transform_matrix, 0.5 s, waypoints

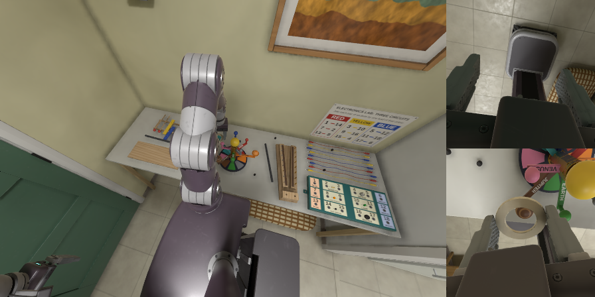R 108 -520 280, 1 2 -100, -96 -29 -2, 59. L 423 159 312, 0 0 -100, 0 -100 0, 94. Base. Head -75 58. Camera -41 -68 923, 14 -51 -85, -97 -26 0
right matrix: 0.294 -0.956 0.010 0.108 -0.956 -0.294 0.019 -0.520 -0.015 -0.016 -1.000 0.280; gripper: 0.059
left matrix: 1.000 0.000 -0.003 0.423 0.000 -1.000 0.000 0.159 -0.003 0.000 -1.000 0.312; gripper: 0.094
base: 0.000 0.000 0.000
head: -1.308 1.011

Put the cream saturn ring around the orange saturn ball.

right matrix: 0.303 -0.953 0.000 -0.031 -0.953 -0.303 -0.001 -0.563 0.001 0.000 -1.000 0.265; gripper: 0.055
left matrix: 1.000 0.000 -0.002 0.423 0.000 -1.000 0.001 0.159 -0.002 -0.001 -1.000 0.312
